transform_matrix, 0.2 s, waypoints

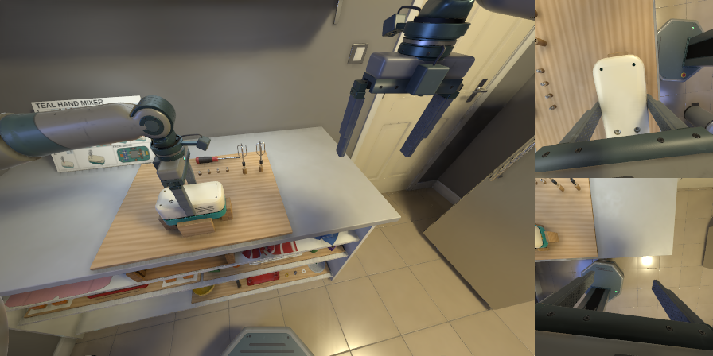R 451 -225 1194, 0 0 -100, 0 -100 0, 128. L 492 232 986, 0 0 -100, -98 -20 0, 93. Base. Camera 138 0 1407, 73 0 -69, 0 -100 0
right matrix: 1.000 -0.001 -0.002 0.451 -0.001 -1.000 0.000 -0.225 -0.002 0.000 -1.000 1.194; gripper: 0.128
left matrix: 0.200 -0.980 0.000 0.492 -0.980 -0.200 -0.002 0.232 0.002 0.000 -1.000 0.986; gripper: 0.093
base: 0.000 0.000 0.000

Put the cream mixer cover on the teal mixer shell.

right matrix: 1.000 -0.001 -0.001 0.452 -0.001 -1.000 0.000 -0.224 -0.001 0.000 -1.000 1.194
left matrix: 0.200 -0.980 0.001 0.492 -0.980 -0.200 -0.002 0.232 0.002 -0.001 -1.000 0.983; gripper: 0.083
